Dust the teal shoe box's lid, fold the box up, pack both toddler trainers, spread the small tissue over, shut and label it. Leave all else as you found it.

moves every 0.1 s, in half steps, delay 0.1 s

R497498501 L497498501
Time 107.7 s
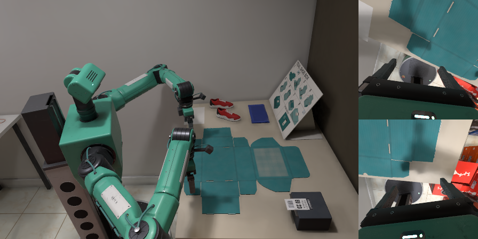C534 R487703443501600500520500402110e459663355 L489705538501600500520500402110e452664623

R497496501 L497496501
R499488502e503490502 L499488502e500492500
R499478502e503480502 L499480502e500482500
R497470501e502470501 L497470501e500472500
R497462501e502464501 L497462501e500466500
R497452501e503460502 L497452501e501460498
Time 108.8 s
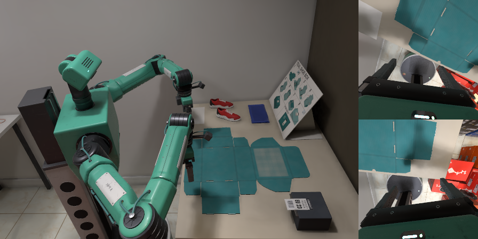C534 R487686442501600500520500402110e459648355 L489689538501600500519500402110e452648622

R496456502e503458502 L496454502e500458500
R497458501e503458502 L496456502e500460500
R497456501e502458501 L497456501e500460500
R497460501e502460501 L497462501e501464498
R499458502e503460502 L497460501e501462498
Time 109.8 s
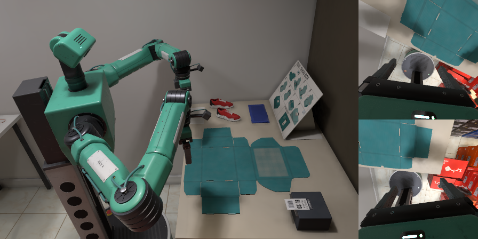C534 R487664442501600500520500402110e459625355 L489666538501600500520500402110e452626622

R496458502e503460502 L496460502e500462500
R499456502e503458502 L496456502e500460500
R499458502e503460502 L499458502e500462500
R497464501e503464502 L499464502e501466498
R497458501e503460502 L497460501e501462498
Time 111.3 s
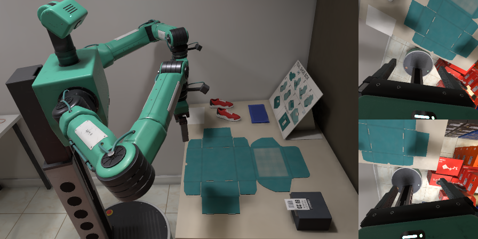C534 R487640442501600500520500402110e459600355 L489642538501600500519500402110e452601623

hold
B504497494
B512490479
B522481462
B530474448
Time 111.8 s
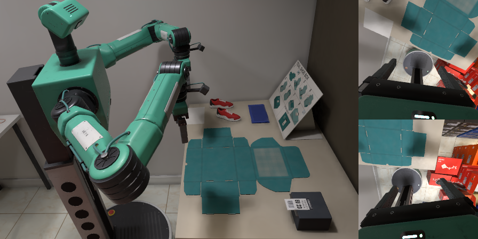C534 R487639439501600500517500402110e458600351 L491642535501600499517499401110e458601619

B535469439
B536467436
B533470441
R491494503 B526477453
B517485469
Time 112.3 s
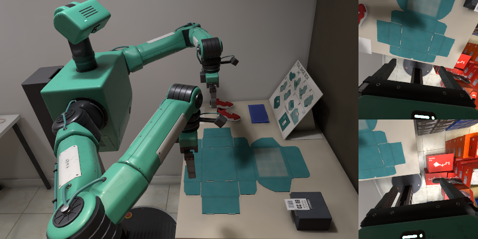C534 R494641398500600501494501400110e445600324 L520643490500600500494500400110e502601585

B507494486
hold
hold
hold
hold
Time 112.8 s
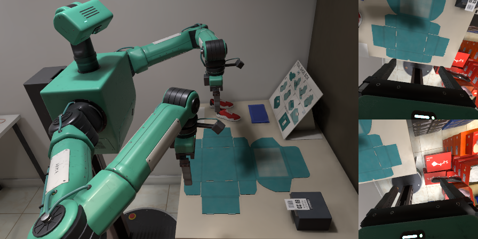C534 R492640394501600500491500400110e441600317 L522642485501600499490500400110e512601576

hold
hold
hold
hold
hold
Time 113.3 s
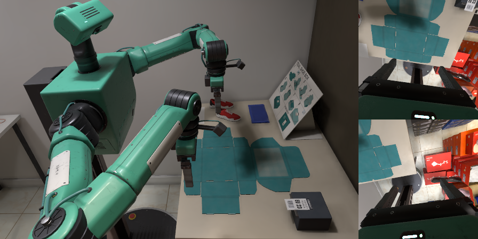C534 R493640393501600500491500400110e441600317 L522642483501600500490500400110e512601575

hold
L497500501
L494500498496498502500
L490504493492494509500
L486506488486490515500e497512508
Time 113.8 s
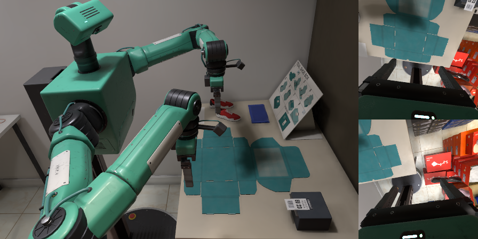C534 R493640393501600500491500400110e441600317 L522643483499600498491498400110e512602576

L480508482481484521500e495510516
L476504475475480527500e493516517
L474502466472474532500e494530520
L475496462468468539500e491534525
L480486458463460545500e488530526
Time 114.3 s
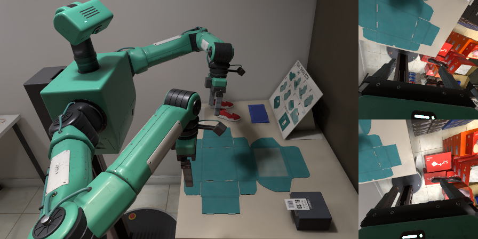C534 R493640393501600500491500400110e441600317 L517644477481596479509480402110e511606579

L486476455460454553500e485538533
L498464456458448556500e481536536
L516454458458442564500e480542535
L540442464457434572500e476544537
L569438476456428579500e472544539
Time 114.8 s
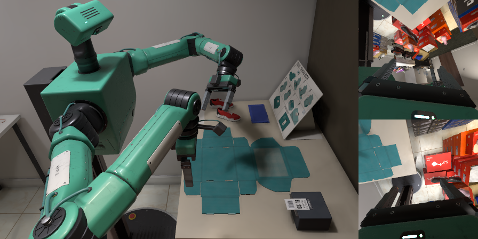C534 R493640393501600500491500400110e441600317 L517636464460559430568468434110e506614587

L597440494458424582500e468542541
L628446517459420588500e465542542
L653462543459416592500e464540541
L673488575458414597500e458544542
L683518608459412600500e456540541
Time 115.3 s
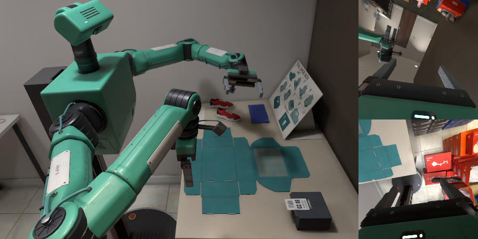C534 R493640393501600500491500400110e441600317 L549623468500506400596528501110e498624598

L681552640460412601500e455534540
L668588670460410601500e453532539
L645616691460410601500
L614630694455412602500
L582622678448414597500
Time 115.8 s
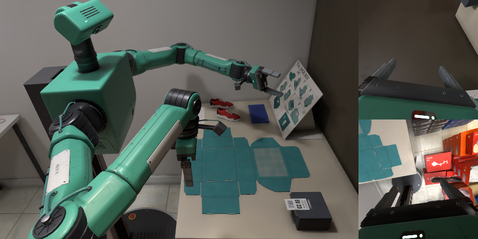C534 R493640393501600500491500400110e441600317 L593643509571507430517595527110e485632609

L554618662443416594500e479524510
L525618648440416588500e484524506
L496620634443418583500e488520504
L473616621447420577500
L453606605453424572500
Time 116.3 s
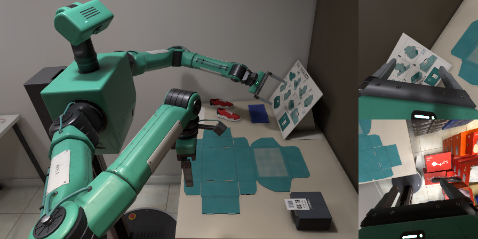C534 R493640393501600500491500400110e441600317 L602672546585546474447578466110e479637613

L439598589459428566500
L431586572465434561500
L428570555469440554500
L428556544475446548500
L433544537481454543500
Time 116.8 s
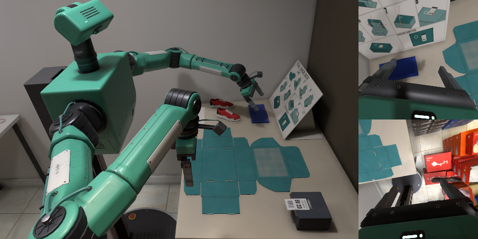C534 R493640393501600500491500400110e441600317 L587697568555583495457523413110e475639615

L439532534486460536500
L448520528489466528500
L460512521491474521500
L470506516496482514500
L485502509499490509500
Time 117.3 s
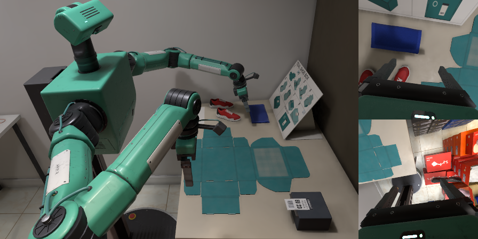C534 R493640393501600500491500400110e441600317 L572706577528596497488501401110e472639617

hold
L498498499
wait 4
L497496501
hold
hold
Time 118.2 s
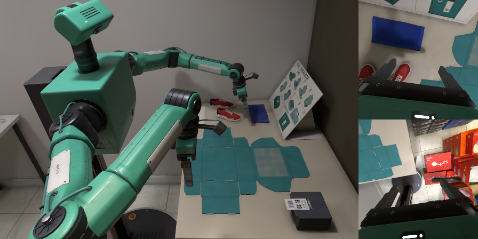C534 R493640393501600500491500400110e441600317 L571706578525597498491500400110e472639617

L497496498
R497500501
R496500507503500502500
R493504517509500504500
R493506529514502507500
R490508541518504509500e514500504
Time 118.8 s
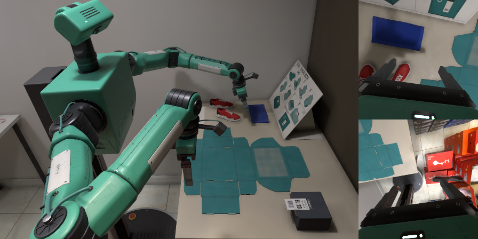C534 R492640395499600503491503400110e441601317 L570706578525597498491500400110e472639617

R487508553525506514500e516500505
R483508566530506517500e521500509
R481504576535510520500e520506506
R481498583538514525500e523506508
R480492592542518530500e527508510
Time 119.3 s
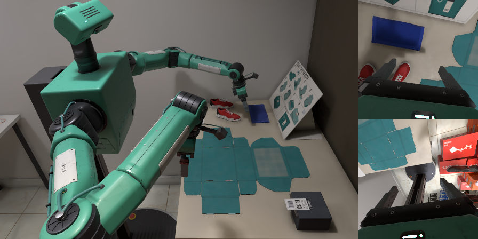C534 R489643410487596526483524404110e445601319 L570706578525597498491500400110e472639617

R484484597545522534500e528506511
R489474600549528539500e527512510
R498464602548534543500e530514513 Le501508496
R510456602548540551500e533516515
R527454597546546557500e533518515
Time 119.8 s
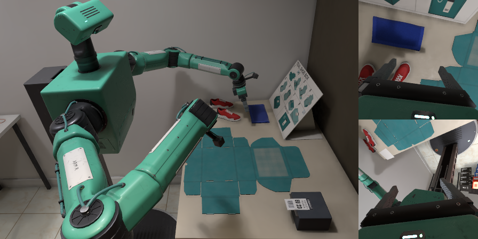C534 R487638436469569566451548427110e453603322 L570706578526597498491500400110e472639617

R548454591545552563500e537520520
R567460580540558570500e536522519
R588474567534562575500e538526522
R604494554529566579500e536528521 Le502504497
R615522540523570582500e536532521
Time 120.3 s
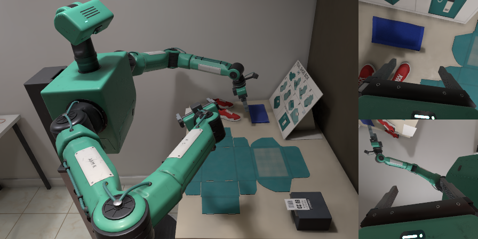C534 R499628458480526595408528473110e462607327 L571706578525597498491500400110e472640617

R614552527515568586500e537530524 L498498499
R595578519508564586500e536534526
R571600516501558587500e536532529
R544620510493554587500e535528530
R518638502486550587500e534528532
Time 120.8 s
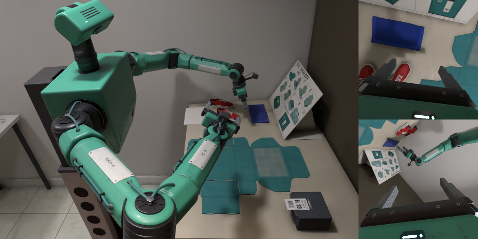C534 R528643468529516594421448533110e472615334 L571706578525597498491500400110e472641617

R488654497479544587500e532530531
R459660490472538587500e531530533
R429658484466534588500e532526535
R403650477462530587500e531526537
R407628475460534584500e534530544
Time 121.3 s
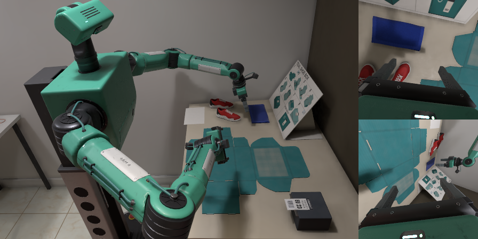C534 R523684467532561572498424565110e480623342 L571706578525597498491500400110e472640617

R448592478463546571500e536530547
R493556486468556553500e535528549
R519534489470558538500e531526547
R523524491474558528500e527526546
R520520492476558525500e523526541
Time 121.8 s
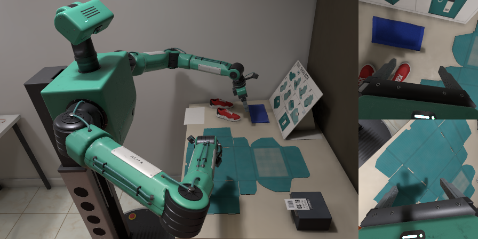C534 R513707462510591540564463567110e488631353 L571706578525597498491500400110e472640617

R517516492477556521500e520526539
R514512493479552517500e518522538
R511508495481548514500e515522536
R506506494482544512500e512520532
R503502495483540511500e512516529
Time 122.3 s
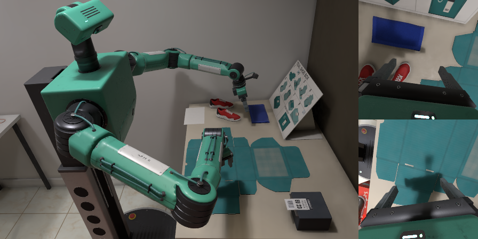C534 R518711460505598518594489531110e492637362 L571706578525597498491500400110e472640617

R503502495486536507500e510516528
R502500497487530506500
R501500496488526504500e506514520
R499498497491520503500
R498498496493516503500
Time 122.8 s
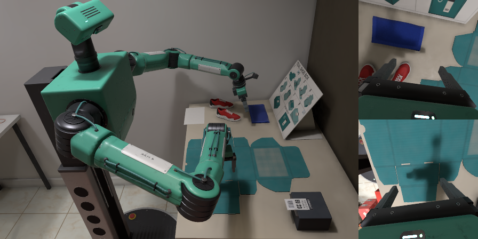C534 R519712460501600504600499500110e495641369 L571706578525597498491500400110e472640617

R499498497494510501500
R498498499497506501500
hold
hold
hold
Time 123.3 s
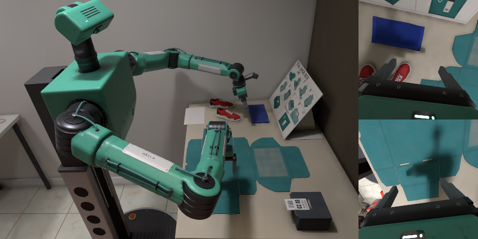C534 R519712460500600500600500492110e495642371 L570706578525597498491500400110e472640617

hold
hold
R496498495
hold
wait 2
R498520503500500500497 L529508529498500499473
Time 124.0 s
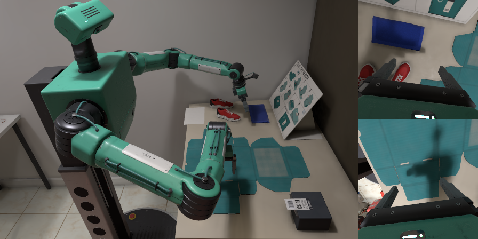C534 R519712459500600500600500492110e495642370 L570706578525597498491500400110e472640617

R498544506500500500493 L563520558498500499460
R500556507 L575530571500500500460
R500552507501500498497 L573536567501500498461
R497552505 L568548561
R497548505 L556556549
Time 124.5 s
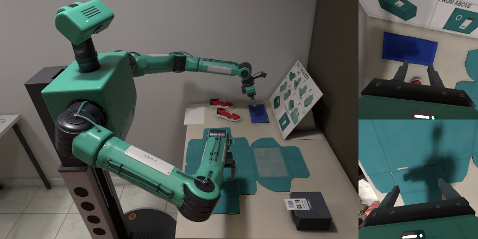C534 R519724461500600500600500492100e494647373 L587714593525597497491499400050e480644610

R498530503 L532540528
L511512509
hold
hold
hold
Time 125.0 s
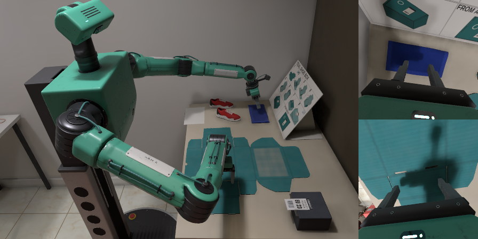C534 R519729462500600500600500492100e493651375 L593721599526597497491499400050e487648602

hold
L498498496
R500498500 L498496496
L498496496
hold
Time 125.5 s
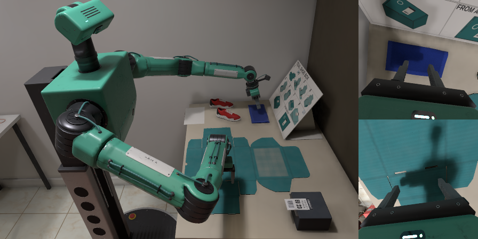C534 R519729462500600500600500492100e493651375 L593721598526597497491500400050e487648602

hold
hold
R498506499 L500522500e514504483
R498514499 L503546502
R498518499 L504552501
R498518499 L503546499
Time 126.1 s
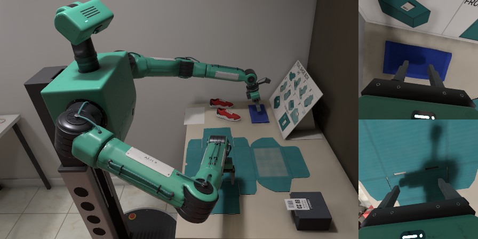C534 R519731462500600500600500492100e493652376 L594726598526597497491500400050e489649599

R497518498 L500536500
R496516499 L498528499503500499487
R497510501 L497514498
R500506500 L494506498500500500490
R500504500 L496506499500500500490
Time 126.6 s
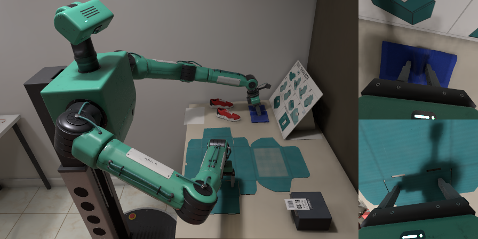C534 R519735462500600500600500492100e493654377 L595735598526596498491500400031e491653594

R500504500 L496506499500500500490
R498506499 L496506499500500500490
R498508499 L496506499499500502490
R498510499 L497506501501500503491
R498512499 L497506501502498501494
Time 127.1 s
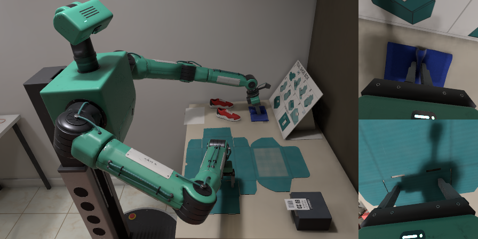C534 R519736462501600500600499491100e492655377 L594735598526596497491499400012e491653594

L496506499500498500494
L497506501500500500500
hold
hold
L495468485
L494430465
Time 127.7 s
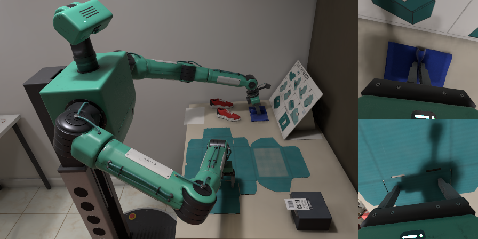C534 R519736462501600500600499491100e492655377 L594735598526596498491500400008e491653593

L493414445501500498500
L491424430499500497500
L489450414498500492500e492486519
L490476402498500489500
L487496396498500489500
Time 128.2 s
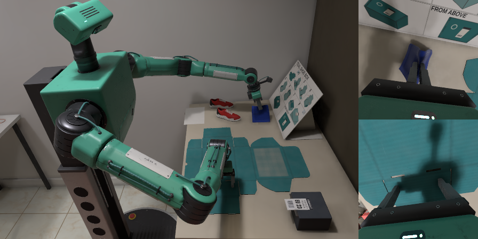C534 R519736462501600500600499491100e492655377 L593718583529596498492500400007e487647602

L485502395499500490500
L481510397498502492500
L478516399498502492500
L471522402499500494500e509520479
L469524405498500496500
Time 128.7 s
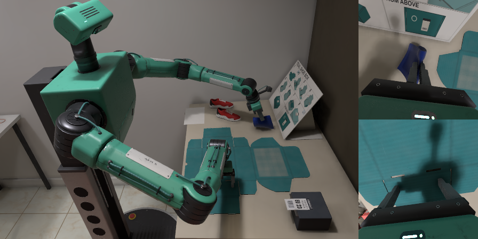C534 R519736462501600500600499491100e492655377 L589719556538592497491500400007e486652600

L467526404498500496500
L466530406501500496500
L469532408
L472532415499500497500
L482534426e514526457
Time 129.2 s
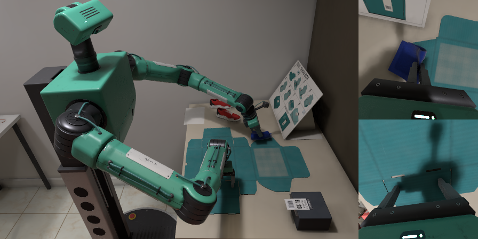C534 R519736462501600500600499491100e492655377 L581727532541591497491500400007e488659593

L488536437e517522456
L496522462
L495512485
hold
L497510498
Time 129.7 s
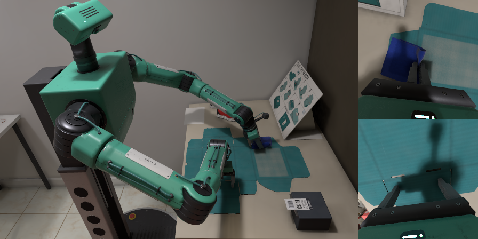C534 R519736462501600500600499491100e492655377 L578733519543590497492500400008e491663585

L497510493
L493510467
L491510437
L491510420
L491510420
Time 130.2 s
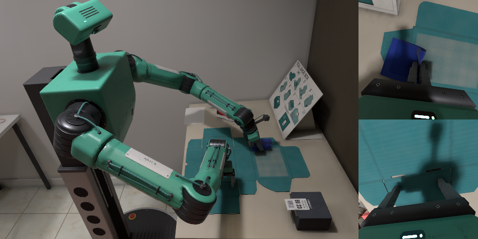C534 R519736462501600500600499491100e492655377 L578733513543590497492500400008e492665581

L489510419
L489510419e520512441
L491510420e520510441
L491510420e517510437
L489510421
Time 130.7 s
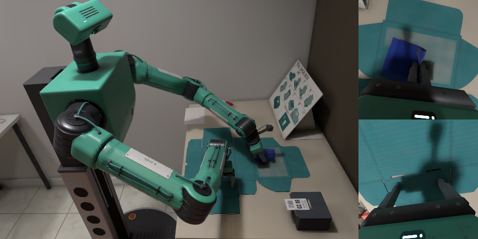C534 R519736462501600500600499491100e492655377 L576732492543590497492500400008e497668567

L491510420
L493510419499502502500
L502510425
L528510442
L555510467
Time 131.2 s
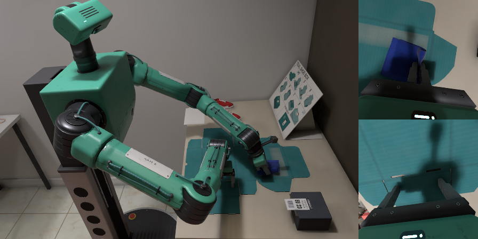C534 R519736462501600500600499491100e492655377 L575732474543590497491501400008e501670550

L570510491e519478445
L570510510e518478462
L548510543e509488501
L524510573
L512510591
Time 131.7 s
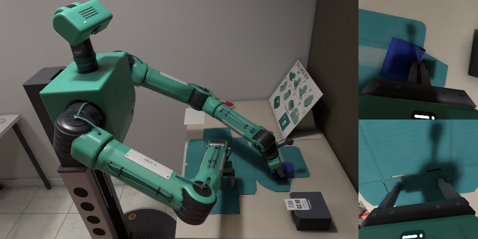C534 R519736462501600500600499491100e492655377 L589733469542591496491500400007e505665540

L506510593
L505510591
L506510593
L506510593e489494560
L505510591
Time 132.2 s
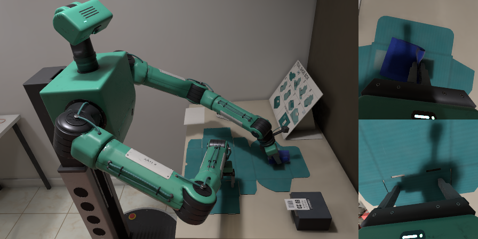C534 R519736462501600500600499491100e492655377 L592732491542590496491500400007e502666557

L503510593
L503510593
L505510591
L504510584
L503510557
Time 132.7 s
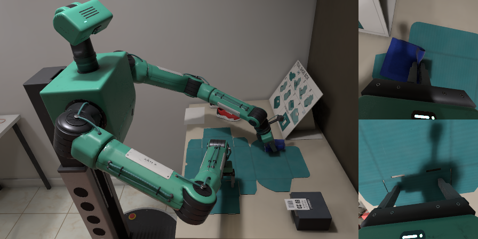C534 R519736462501600500600499491100e492655377 L593733513543590496491500400007e498664572

L500510529
hold
hold
L497480541e496482528
L495452573e489468557
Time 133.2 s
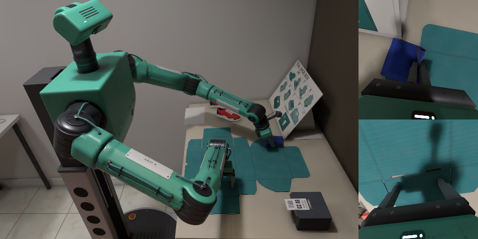C534 R519736462501600500600499491100e492655377 L594733519543590496491499400007e497663576

L497438592e483462566
L496444590499500502500
L497460596499500504500
L498478602501500506500
L500492603501500506500
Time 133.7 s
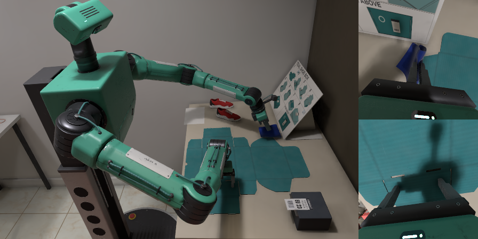C534 R519736462501600500600499491100e492655377 L593720541541591496491500400007e491655592

L499496604501500506500
L499496604500500507500
L500498603e488482526
L501504597499500504500
L502512592502498504500
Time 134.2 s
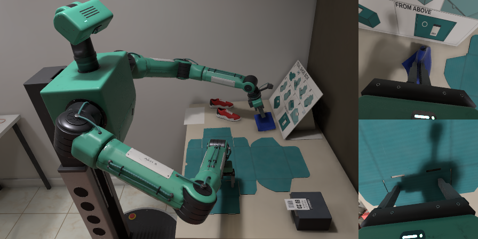C534 R519736462501600500600499491100e492655377 L593719569536593496491500400007e486651601

L504522582
L504528574
L503532569
L504532567500500500500
L506530564
